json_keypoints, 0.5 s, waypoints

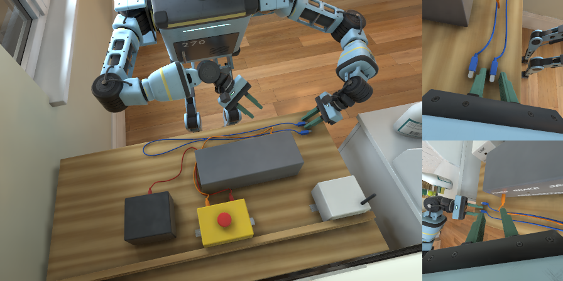R 472 109 150, 43 67 -61, 34 -74 -57, 32. L 473 326 16, -2 -64 -77, -100 4 -1, 27. Base. Camera 989 -84 869, -51 3 -86, 16 98 -6
{"right": {"points": [420.6, 28.9, 222.7, 463.0, 128.3, 164.5, 480.8, 90.0, 134.9]}, "left": {"points": [475.8, 402.9, 108.0, 449.8, 327.2, 15.6, 496.6, 325.3, 15.9]}, "base": [0.0, 0.0, 0.000]}

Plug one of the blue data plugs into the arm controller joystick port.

{"right": {"points": [420.7, 28.9, 222.6, 463.1, 128.3, 164.5, 480.8, 90.1, 134.8]}, "left": {"points": [475.9, 402.9, 108.0, 463.3, 326.7, 15.7, 483.3, 325.8, 15.8]}}
